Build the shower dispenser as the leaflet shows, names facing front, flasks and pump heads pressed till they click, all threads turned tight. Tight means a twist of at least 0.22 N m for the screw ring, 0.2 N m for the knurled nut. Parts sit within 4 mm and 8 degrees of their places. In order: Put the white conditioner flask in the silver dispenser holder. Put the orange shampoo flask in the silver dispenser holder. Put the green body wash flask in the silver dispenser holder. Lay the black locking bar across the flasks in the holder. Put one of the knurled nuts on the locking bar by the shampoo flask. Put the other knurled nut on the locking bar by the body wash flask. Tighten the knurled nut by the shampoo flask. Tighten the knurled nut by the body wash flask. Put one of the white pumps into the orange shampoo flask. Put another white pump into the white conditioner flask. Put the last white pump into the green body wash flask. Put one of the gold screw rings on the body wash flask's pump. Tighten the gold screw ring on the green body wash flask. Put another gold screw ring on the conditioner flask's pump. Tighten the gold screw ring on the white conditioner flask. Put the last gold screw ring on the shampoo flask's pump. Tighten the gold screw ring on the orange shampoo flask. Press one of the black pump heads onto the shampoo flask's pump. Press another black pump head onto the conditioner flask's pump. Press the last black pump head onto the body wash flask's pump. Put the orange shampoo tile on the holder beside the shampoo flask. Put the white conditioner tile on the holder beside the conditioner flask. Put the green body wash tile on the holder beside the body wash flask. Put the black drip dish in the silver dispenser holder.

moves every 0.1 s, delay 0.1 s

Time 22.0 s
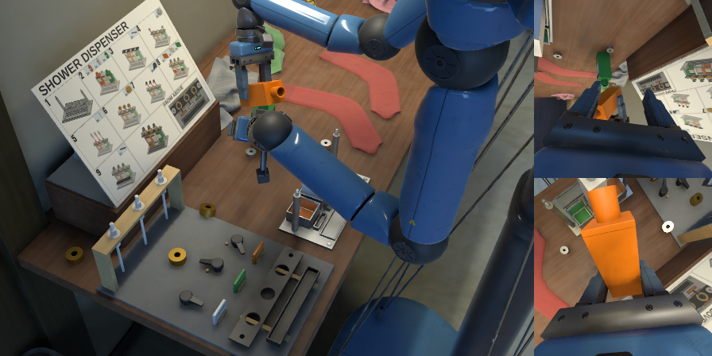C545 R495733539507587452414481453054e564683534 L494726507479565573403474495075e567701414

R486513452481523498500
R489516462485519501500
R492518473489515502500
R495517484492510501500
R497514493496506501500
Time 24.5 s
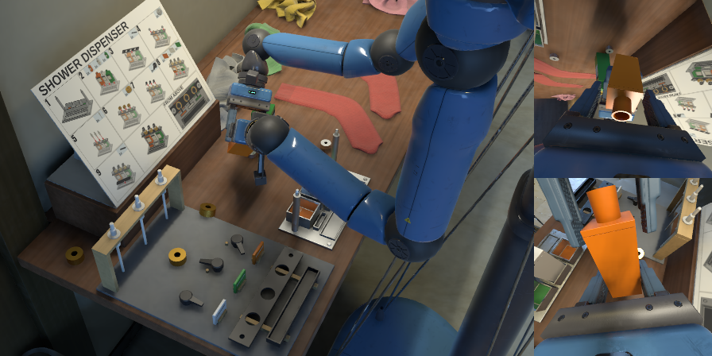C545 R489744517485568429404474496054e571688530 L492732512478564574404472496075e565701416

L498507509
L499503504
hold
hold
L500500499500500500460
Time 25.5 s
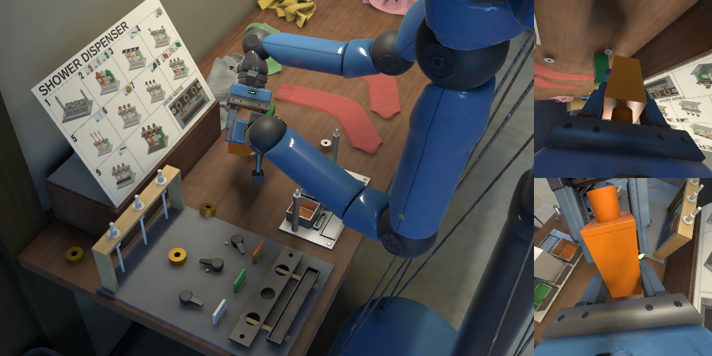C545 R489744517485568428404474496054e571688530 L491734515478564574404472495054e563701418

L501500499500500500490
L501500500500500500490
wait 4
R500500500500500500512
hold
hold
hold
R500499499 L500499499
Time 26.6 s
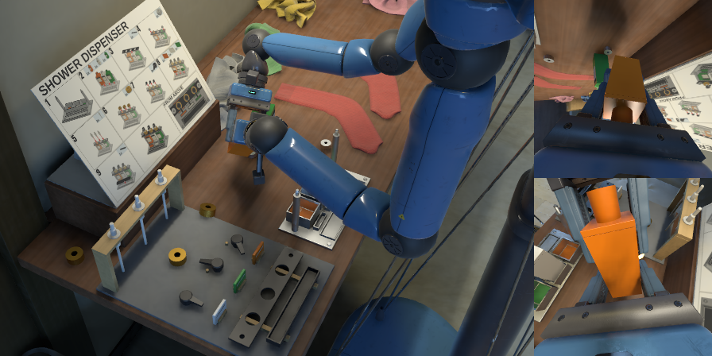C545 R489744517485568428404474495064e570688530 L492734515478564574404472495054e564701417

hold
hold
R500500500
hold
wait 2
R502493507
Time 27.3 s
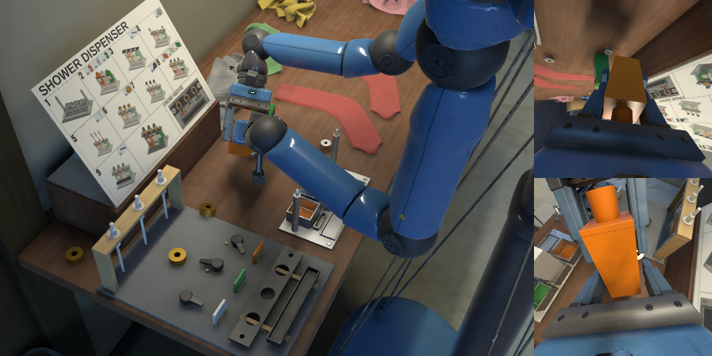C545 R489744517485568428404474495066e570688530 L492734515478564574404472495054e564701417

R504487514
R505483518
R505481519 L501496500
R504482518 L502478497498502499500
R503485515 L505459493495503497500
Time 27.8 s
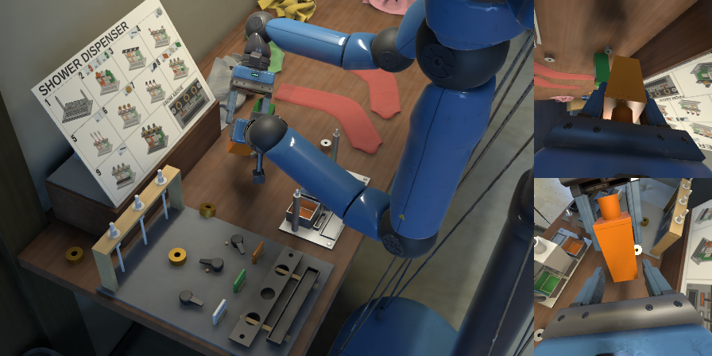C545 R491735527485568429404474496066e571688533 L492730514479565573404473497054e563701418

R501494505 L511450488491505496500
R499503496 L519453483487508495500
L531479477482512493500
R500501498 L541508474479515493500
L542531476480515495500
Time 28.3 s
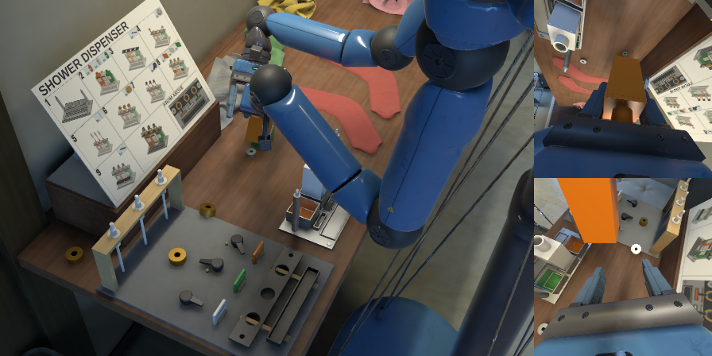C545 R491735527485568428404474495066e571688534 L506716504498584555403485520054e559701422

R501500500 L537544480483512497500
L532549483485510498500
L527547485487509499500
L522540488490508499500
L517532491493506499500
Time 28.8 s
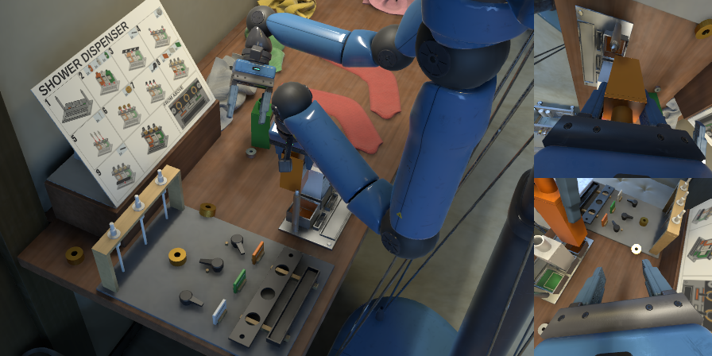C545 R491735527485568428404474495066e571688534 L522741495510595529409497541054e565701416

L512522494495504500500
L508514496496503500500
L504506498
L501501499
hold
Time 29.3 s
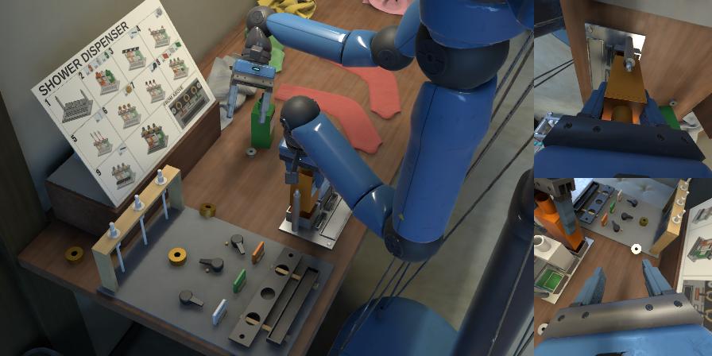C545 R491735527485568428404474495066e571688534 L526748493512597523411500545054e565701415

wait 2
L500506500
L500511500501499500500
L500512500
L500510500
L500505500
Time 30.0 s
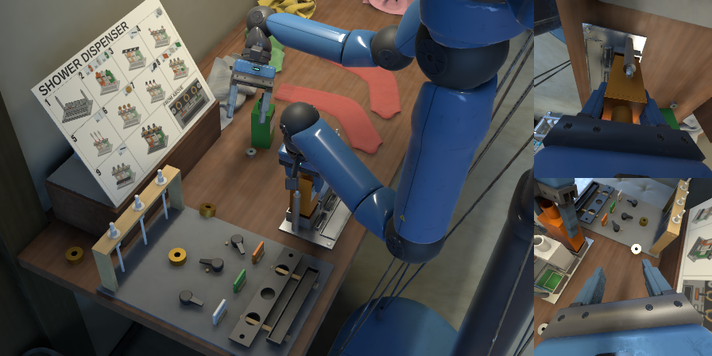C545 R491735527485568428404474495066e571688534 L526752493512596524410500544054e566701415

hold
hold
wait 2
L500506500
L500513500
L500515500
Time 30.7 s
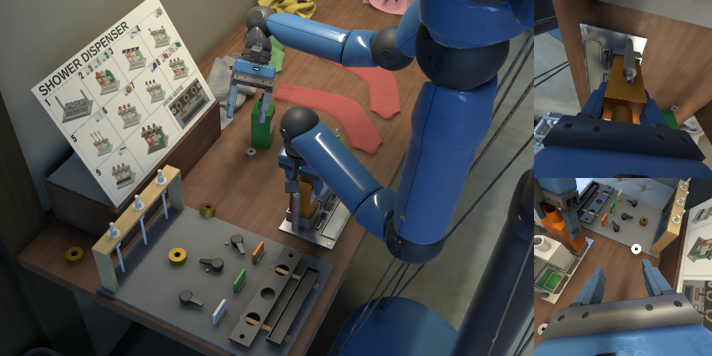C545 R491735527485568428404474495066e571688534 L526755493512596524410500544054e566701414

L500515500
L500513500
L500511500
L500515501
L500519501
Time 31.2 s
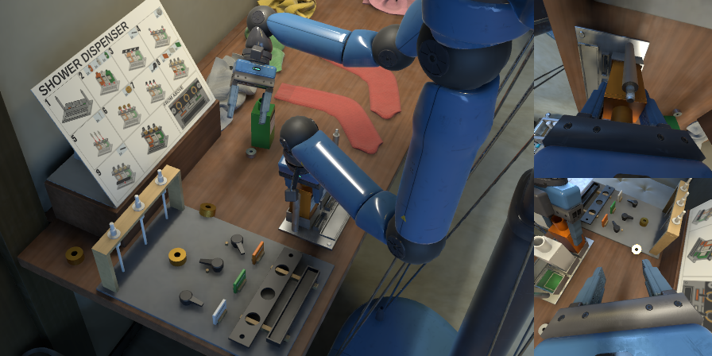C545 R491734526485568429404474495066e571688534 L526760493511596524410500544054e566701415

hold
L500519500499500500500
hold
hold
L500513500
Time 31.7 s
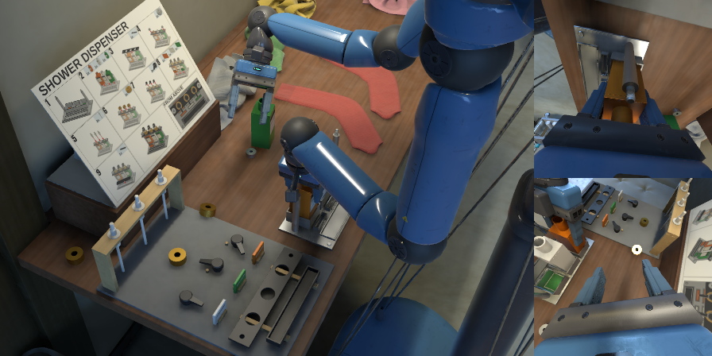C545 R492734526485568429404474495066e571688534 L526760493511596525410499544054e566701415

L500507500
L500503500
L500499500
L500498500
hold
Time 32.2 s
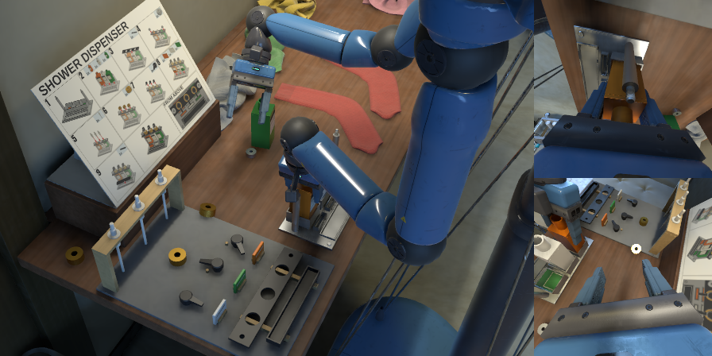C545 R491735527485568428404474496066e571688534 L526760493511596525410499544054e567701414

hold
hold
L500498500499500500510
hold
hold
hold
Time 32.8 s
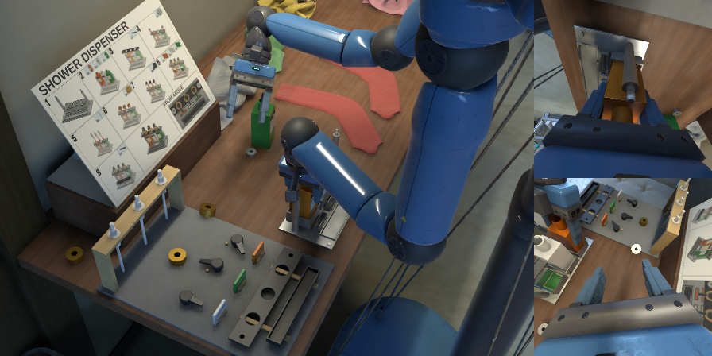C545 R491735527485568428404474495066e571688534 L526759494511596525410499544064e566701414

hold
hold
hold
R502503507507503498508 L499490498
R504506516516506496500 L497478495
R507509525524509494500 L497472493
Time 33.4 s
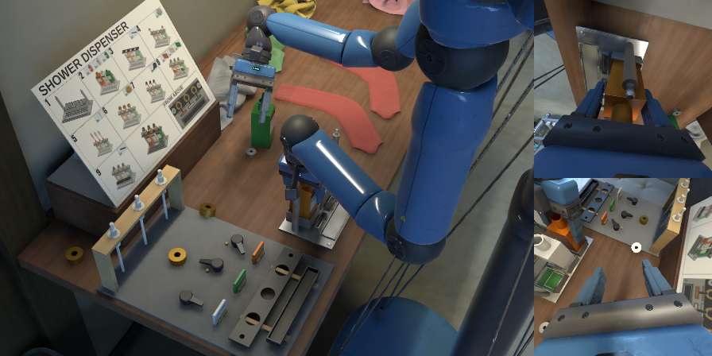C545 R491736529484574434403476497066e573689532 L525756493511596524410499544064e567701414

R510511532531511492500 L498469492
R512512536534511491500 L498465491
R512511538535510490500 L499463488
R512511536533508489500 L506465478
R511513530529507490500 L514469466
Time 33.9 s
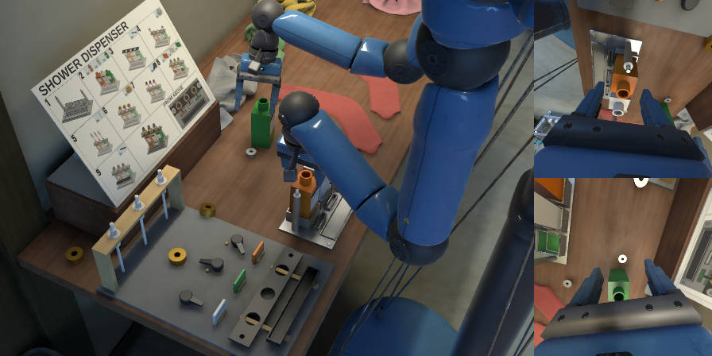C545 R497742548490599491401491506074e577692526 L525737487511596525410499544064e569701412

R508515522523505492500 L521479457
R506515515517503494500 L525489453
R504514508511501496500 L526494453
R502512503507501498500 L525497456
R501507501 L521504464
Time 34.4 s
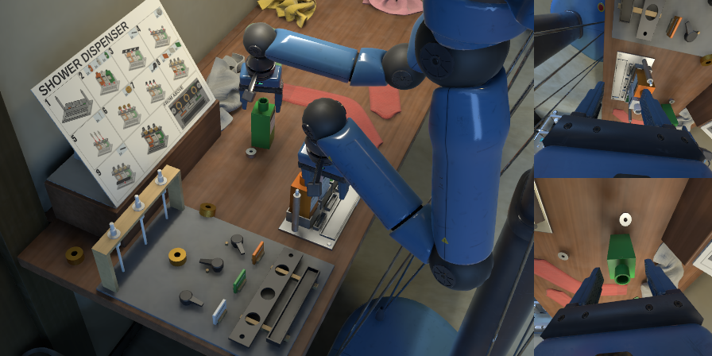C545 R500750557503597525401500511074e576692522 L537728463511596525410499544064e588695395

L515511473
L508514484
L504513493
L501508498
hold
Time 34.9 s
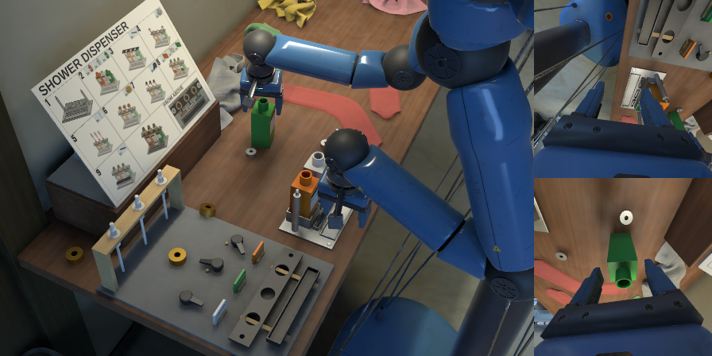C545 R500751558503596526401500512074e576692522 L543734453511596524410499544064e599690390

hold
hold
R501506503500507499500
R502512505500513499500
R502518506500510500500
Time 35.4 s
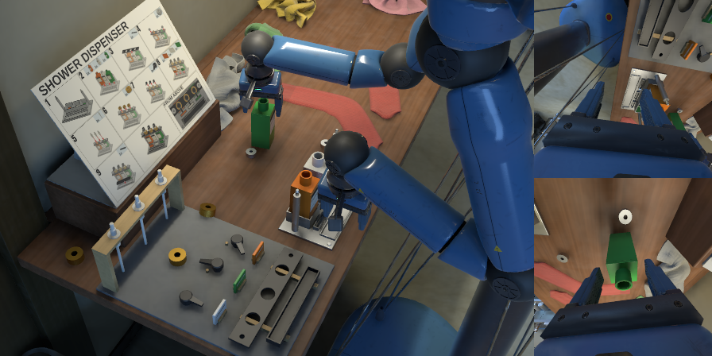C545 R501753559506596526402501522074e574691523 L543734453511596524410499544064e599690390

R501520506
R502518505
R502513503
R501507502
hold
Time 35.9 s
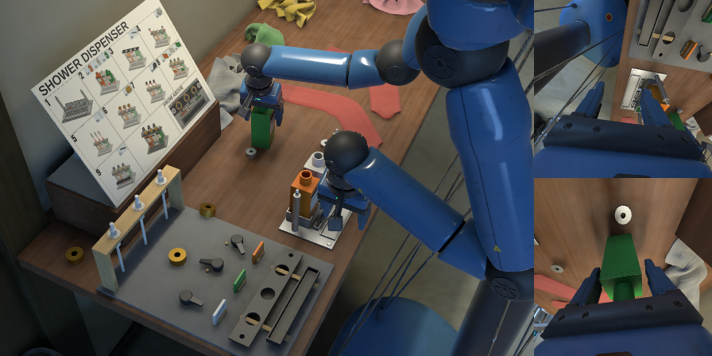C545 R501762561507596525403500525074e573691524 L543734453511596524410499544064e599690390

hold
R500500499500501500460
R500500499500501500460
R500500500500500500460
R501500500500499500460
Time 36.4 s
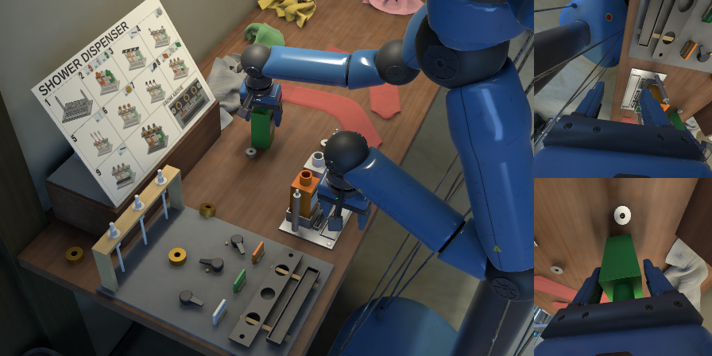C545 R501762561507596525403500525055e573690524 L543734453511596524410499544064e599690390

R501499500500500500460
R500499500500500500490
R500500500500500500490
R500500500500500500490
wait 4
R500487500
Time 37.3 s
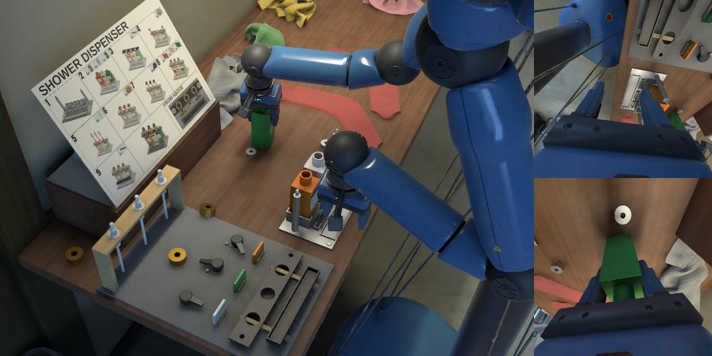C545 R501762561507596525403500525054e573691524 L543734453511596524410499544064e599690390

R503474498
R514465489500502500500
R527461479500503500500
R535460473500503499500
R539462471500503500500
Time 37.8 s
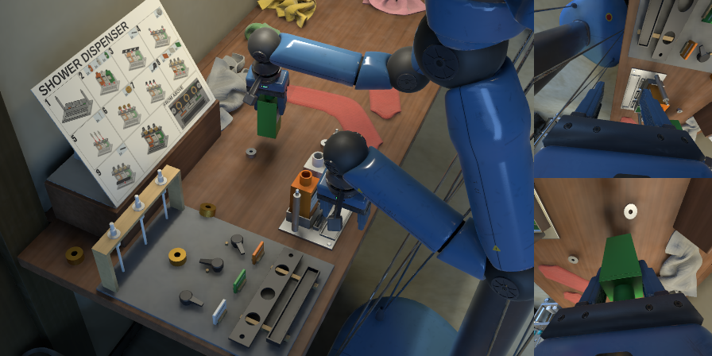C545 R509745555507597525404499528054e585696520 L543734453511596524410499544064e599690390

R539464470501502503500
R537464469502501506500
R535464468503501511500
R534467467503501514500
R531477464501502513500
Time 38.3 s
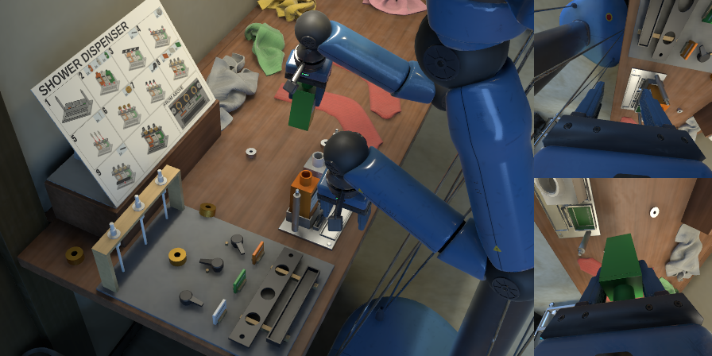C545 R530725538494596529406485530054e609701513 L543734453511596524410499544064e599690390

R525493463498504508500
R516522473496507497500
R508548486495508486500
R504553494496507483500
R503544498497505486500
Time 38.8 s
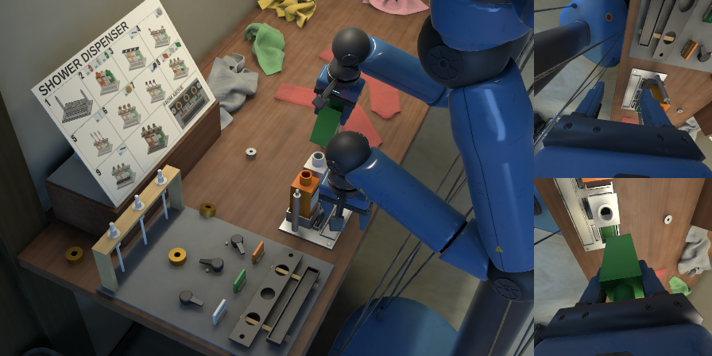C545 R541734524501597525409490540054e615701513 L543734453511596524410499544064e599690390

R503532499498503492500
R502521499
R502510499
R501503499
hold
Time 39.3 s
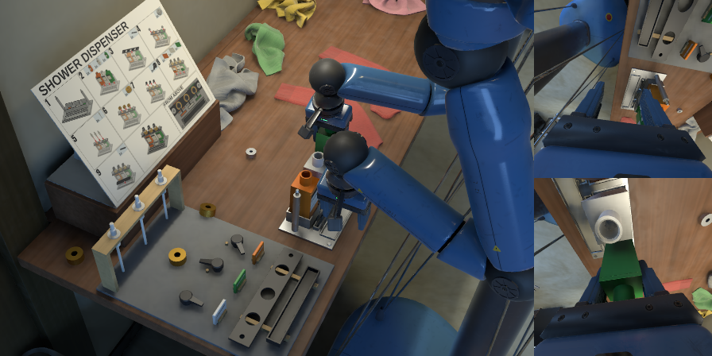C545 R541748524512597523410500544054e614701513 L543734453511596524410499544064e599690390

hold
hold
hold
R500504500501501500500
R500510499501501501500
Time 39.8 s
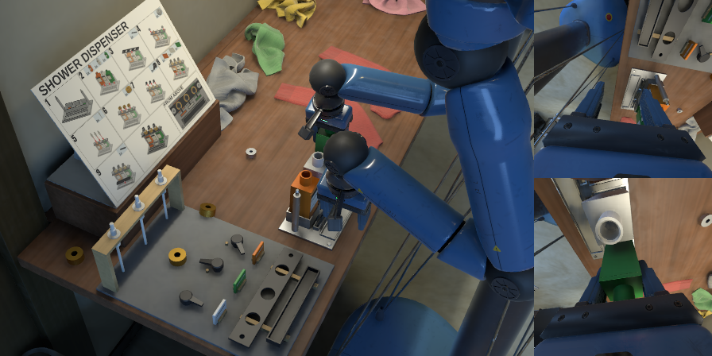C545 R541748524512597523410500544054e614701513 L543734453511596524410499544064e599690390

R500511499
R500509500
R500505500
hold
hold
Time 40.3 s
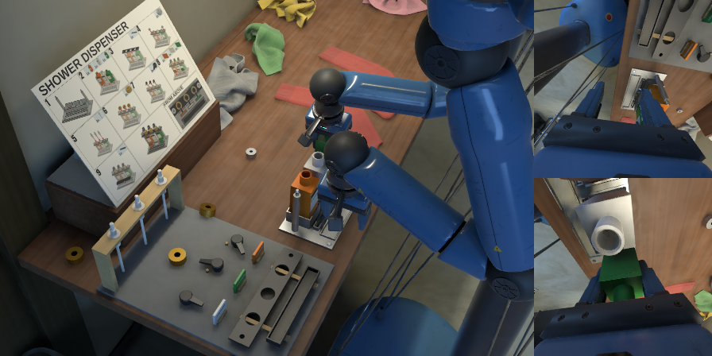C545 R541753524511597524411499545054e614701513 L543734453511596524410499544064e599690390

R500507500
R500514500
R500515500
R499514500
R500513500
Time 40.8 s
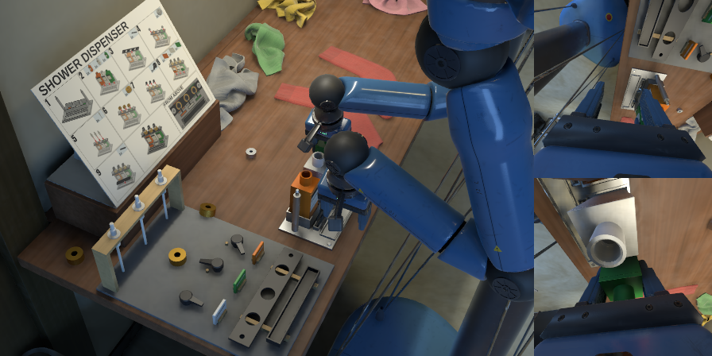C545 R541758524511596524411499545054e614701513 L543734453511596524410499544064e599690390

R500511500
R500513501
R500516501
R500516501
R500516501
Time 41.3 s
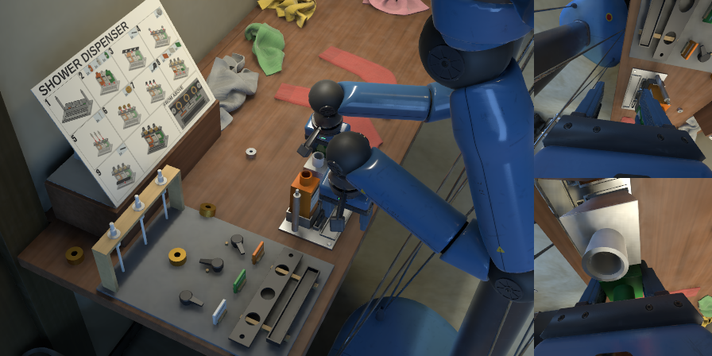C545 R541760524511596524411499545054e614701513 L544734452511596524410499544064e599690390

hold
hold
R500511501
R500505501
R500501501
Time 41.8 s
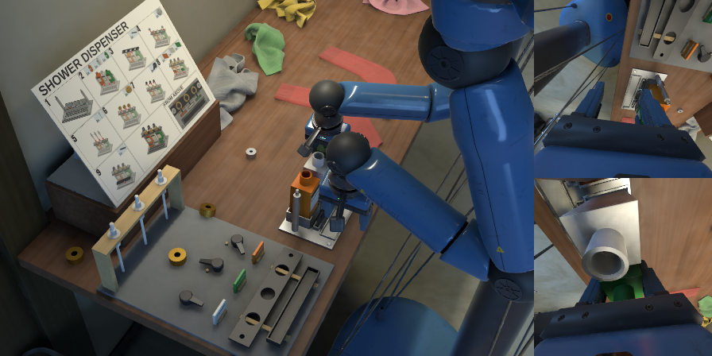C545 R541760524511597524411499545054e614701513 L544734452511596524410499544064e599690390

R500498500
R500497500
hold
hold
R499497500500500500510
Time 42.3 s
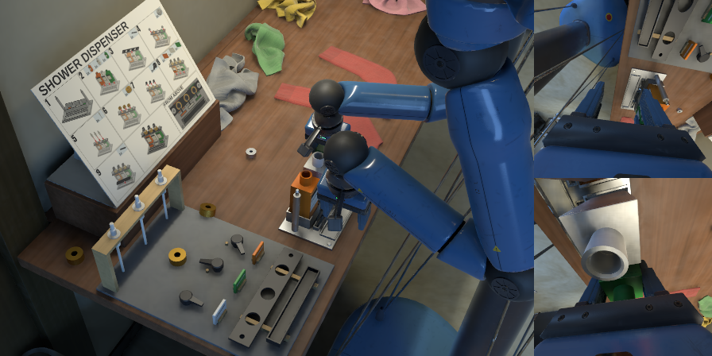C545 R541760524511597524411499545054e615701513 L543734453511596524410499544064e599690390

hold
hold
hold
R501500500
hold
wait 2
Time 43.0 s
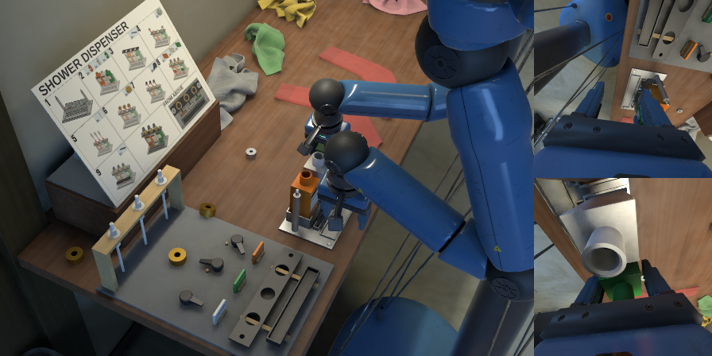C545 R541759524511597524411499545064e615701513 L543734453511596524410499544064e599690390

R499489497 L492507496498500500500
R498478495 L482515491496500501500
R496472493 L471522486495500503500
R496469493 L463528482494500504500
R495465494500496503500 L460532481493500504500
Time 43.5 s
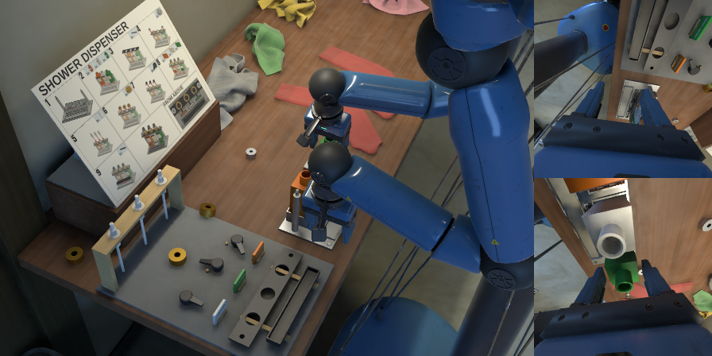C545 R540747521511597524411499545064e613701513 L531743447508598517410500544064e597693399

R497463497500491506500 L459532480492500504500
R506462511501481505500 L461530480492500504500
R515463526502471503500 L464528482493499504500
R523472537502466498500 L469524485494499504500
R528482543501464493500 L475519488495500503500
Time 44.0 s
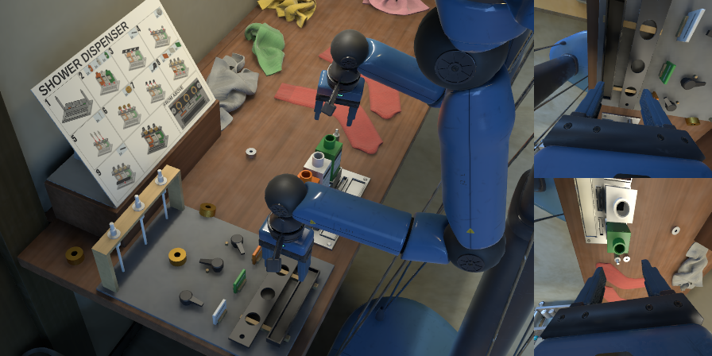C545 R544728530494597525400493505064e622701512 L511760436502600504410500543064e586698410

R528487544500464493500 L482513492497500502500
R526489542500465495500 L488509495498500502500
R524490538500468497500 L494504497
R522491534500472499500
R519492528501476500500 L500500500
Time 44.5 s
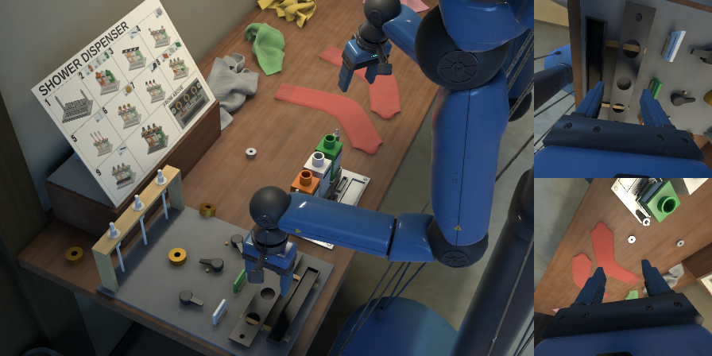C545 R558722552487597519416499446064e627700505 L505764433500600501410499544064e583699412

R515494523501481499500
R510496517501486499500
R507497511500491499500
R504498506500495500500
hold
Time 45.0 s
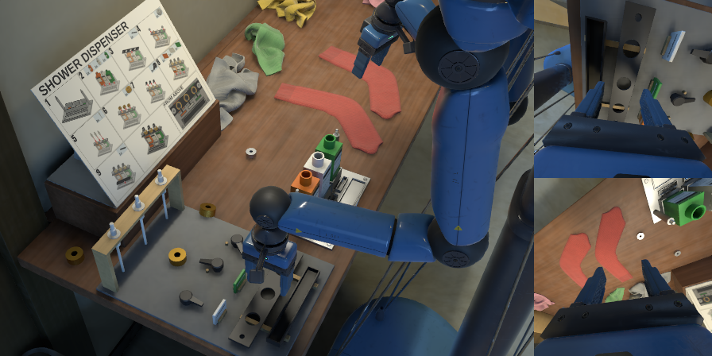C545 R563719560483597516432500427064e624700502 L505764434500600501410499544064e583699412

hold
R500500499
L500500500
L499507501499500500500
L499516502
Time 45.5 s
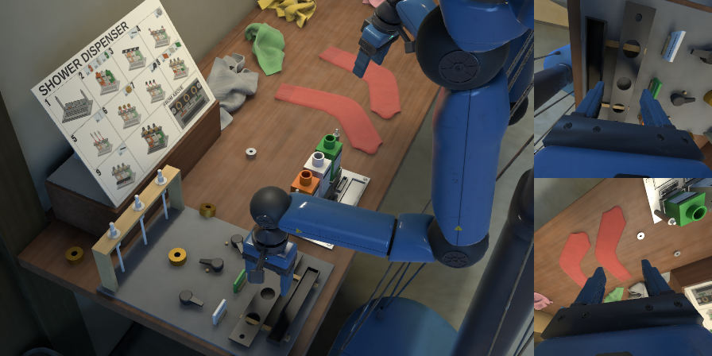C545 R563719560483597516432500427064e625700502 L505765434500600500410500544064e582699412

L499519501500501499500
L499518500
L499515500500500500500
L500511500
L501506500
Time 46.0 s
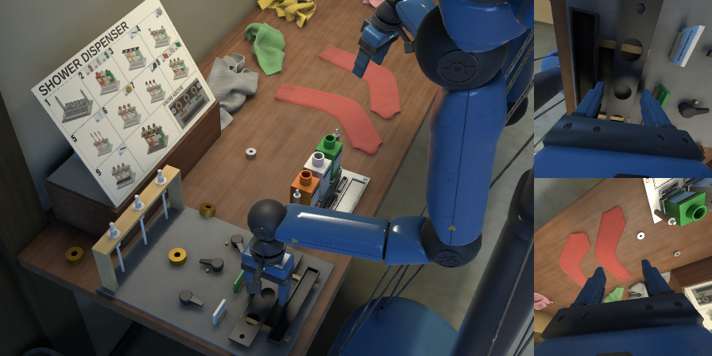C545 R563719560483597516432500427064e625700502 L505775434501600500410500544064e580700412

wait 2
L500499500500500500460
L500500500500500500460
L500500500500500500460
hold
L500499500500500500460
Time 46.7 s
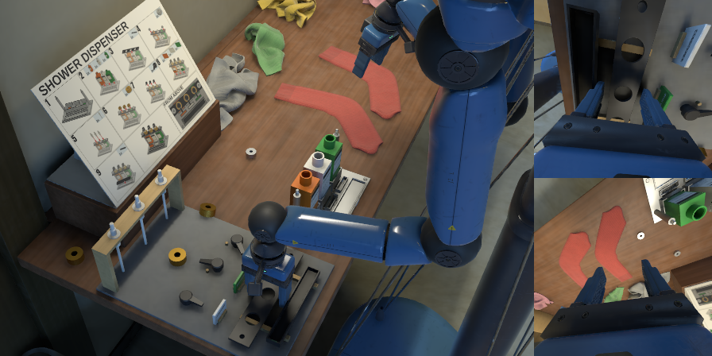C545 R563719560483597516432500427064e625700502 L505775434500600500410500544051e580700412

L500500500500500500460
L500500500500500500490
L500500500500500500490
L500500500500500500490
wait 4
L500485500
L501469501
L504455504
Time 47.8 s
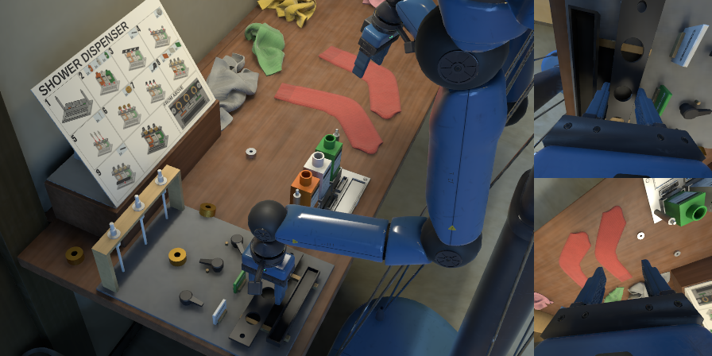C545 R563719560483597516432500427064e625700502 L505770434500600500410500544045e581699412

L509448508
L518449515
L527455523
L534465531
L538474537
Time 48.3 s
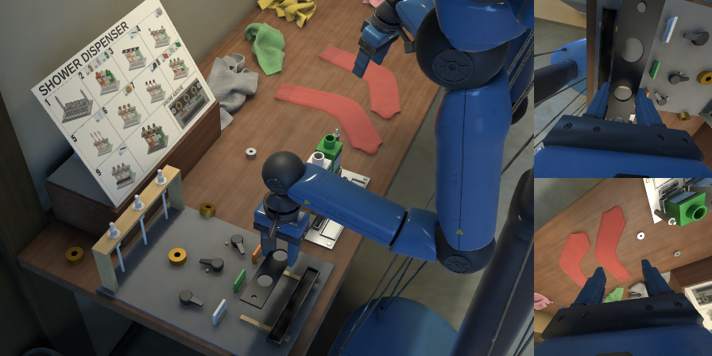C545 R563719560483597516432500427064e625700502 L514745443500600500410500544045e585698405

L535479543
L530482548
L524485553502500500500
L519488556503500501500
L513491559504500501500
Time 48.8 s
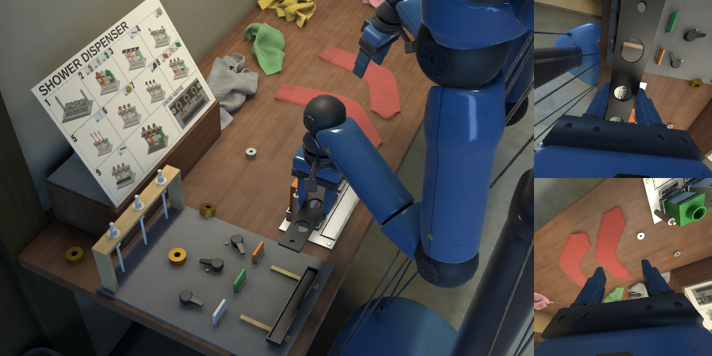C545 R563719560483597516432500427064e625700502 L531734468499600501410499544045e571700405

L508494561504500500500
L504496560
L500499557
L498507546498500499500
L498514534496501498500
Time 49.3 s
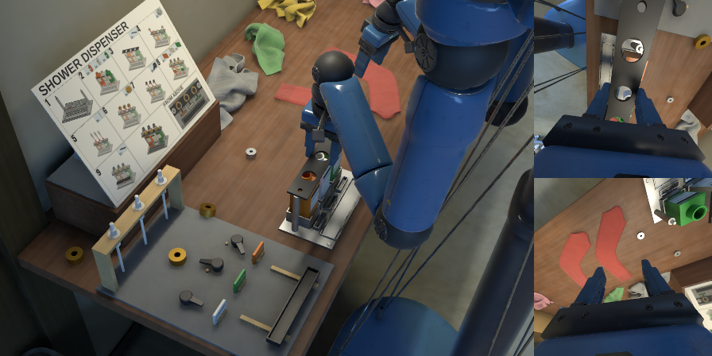C545 R563719560483597516432500427064e625700502 L533733500499600504410497544045e560700429

L499516520497500498500
L500514508
L500508502
hold
hold
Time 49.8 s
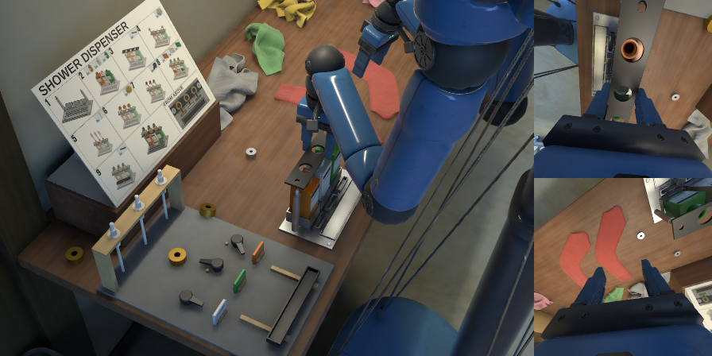C545 R563719560483597516432500427064e625700502 L532739507501600500410501544045e558699434

L500500500
hold
hold
hold
L501504499500501501500
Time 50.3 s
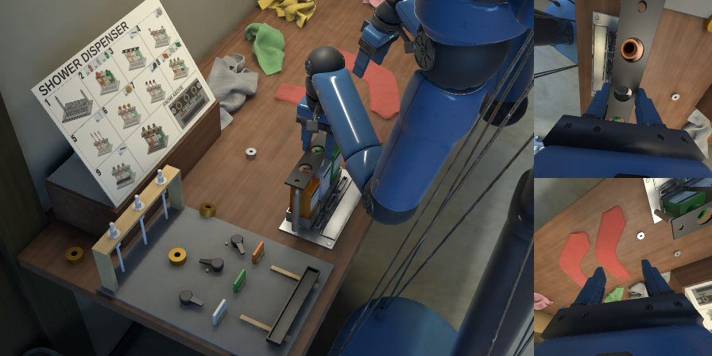C545 R563719560483597516432500427064e625700502 L532739507501600500410501544045e558699434

L502508499
L501509499
L500507500
L500504501
L500501500
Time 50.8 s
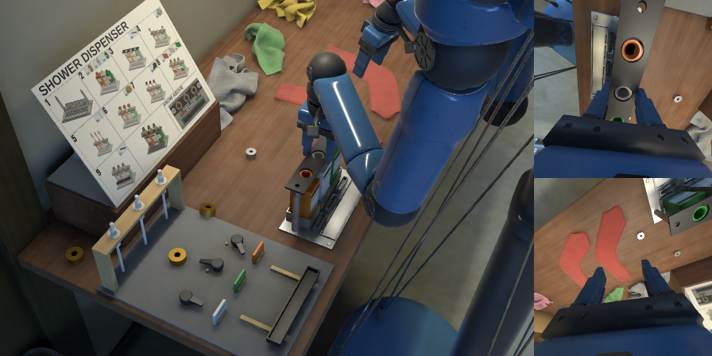C545 R563719560483597516432500427064e625700502 L533743507500600500411500545045e559699433

hold
hold
L500505500
L500510500
L500511500
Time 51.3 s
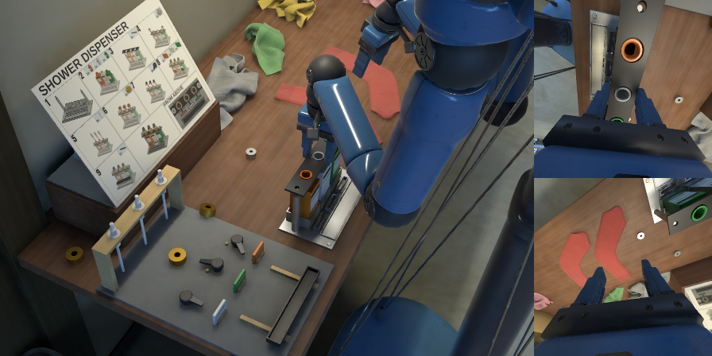C545 R563719560483597516432500427064e625700502 L533746507500600500411500545045e559699432

L500510500
L500506500
hold
hold
L500501500499500501510
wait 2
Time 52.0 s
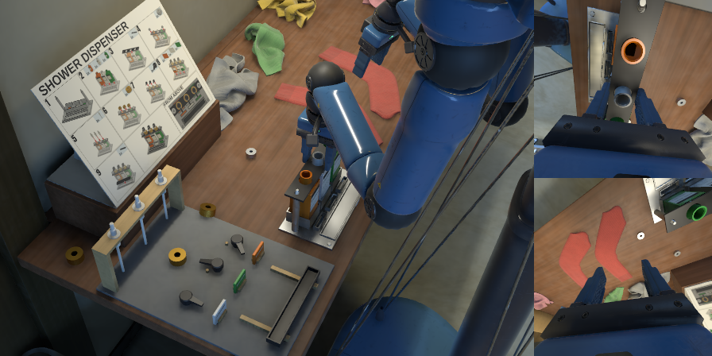C545 R563719560483597516432500427064e625700502 L533748507500600500411500545045e559699432

hold
hold
L500499500500500500500
hold
hold
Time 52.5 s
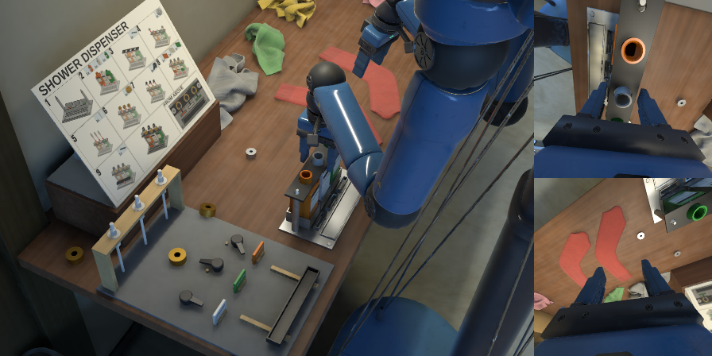C545 R563719560483597516432500427064e625700502 L533749507499600500411500545055e559699432

L500487500500499500500
L499473501501497499489
L494462508505491498500
L486461516509484497500
L475483525513478496500
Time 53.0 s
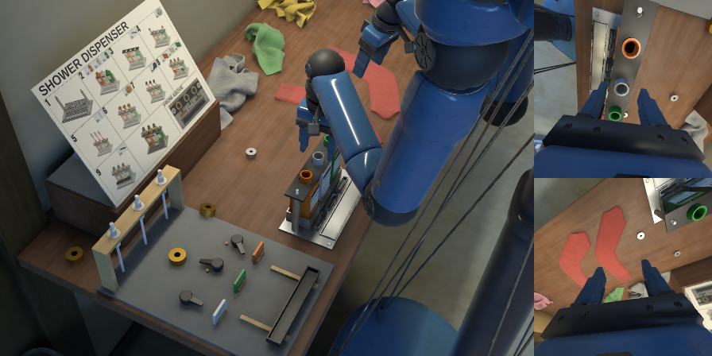C545 R563719560483597516432500427064e625700502 L531736509501600505407499536055e557699435

L466508533516474496500
L463525535516474498500
L464532533515476500500
L465535531514478501500
L466535530513478502500
